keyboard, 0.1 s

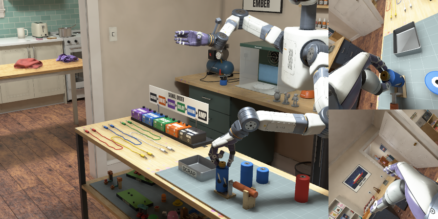R 111 259 2156, -42 -7 -90, -89 -14 43, 96, tips 15 -12 123, 21 106 124, 4 106 125, -13 107 122, -28 104 102. L 220 688 1598, 1 100 -1, 87 -1 -49, 32, tips 15 -23 124, 24 -70 125, 6 -70 125, -10 -40 66, -21 -39 60. Base. Camera 827, 0 28 96, 100 1 0

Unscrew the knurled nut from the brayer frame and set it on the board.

L> e12 x1
